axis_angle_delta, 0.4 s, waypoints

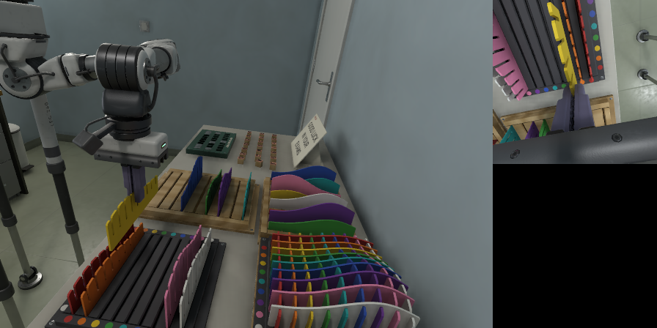R 668 -295 113, -1 1 -100, -100 1 1, 2. Base. Camera 885 -706 397, -4 90 -43, 99 9 10

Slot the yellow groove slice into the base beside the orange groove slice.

position: 1.1 -6.5 -3.8; rotation: -0.61 -0.79 -0.06 0.4; gripper: 0.0
base: 0.0 0.0 0.0
